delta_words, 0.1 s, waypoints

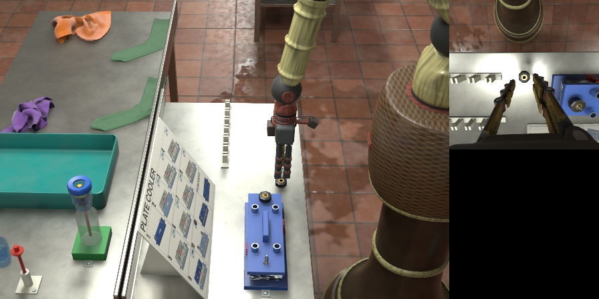R 154 1233 1366, 0 100 0, 0 0 -100, 42. Base. Camera 2160, -1 65 76, 100 1 0

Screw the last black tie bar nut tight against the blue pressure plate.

R down 15 away 2 ccw 4 B500500500
